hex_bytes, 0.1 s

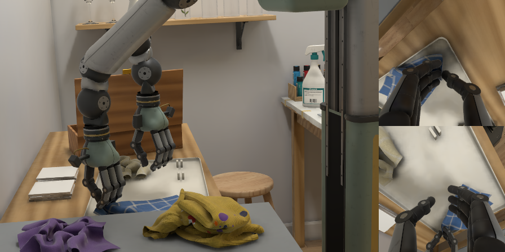R -116 420 1495, 0 100 0, 84 0 -54, 25, tips 0 -23 145, 23 21 147, 0 20 147, -23 21 147. L -226 466 1348, 1 100 0, -83 1 56, 0, tips 0 8 144, 23 -10 147, 0 -9 145, -23 -10 147. Base. Camera 511, -1 22 98, 100 5 0

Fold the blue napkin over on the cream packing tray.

7F780B7E880480C85FCBB80080080080080080080080080080080080082183180A801800851FEE800800800800800800800800800800800800800800800
